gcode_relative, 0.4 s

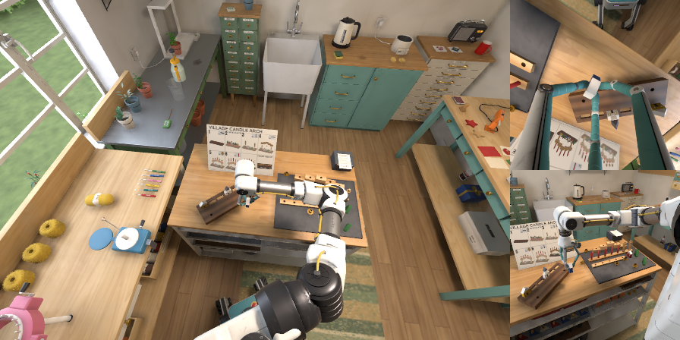R 523 -189 137, 0 0 -100, 51 86 0, 17, tips 0 -20 200, 11 6 199, -10 7 199. Base. Camera 54 -25 1175, 51 -23 -83, -40 -91 1

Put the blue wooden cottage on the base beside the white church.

G91 G1 X55.0 Y44.4 Z4.5 A-0.2 B-0.1 C-16.4 S2.0
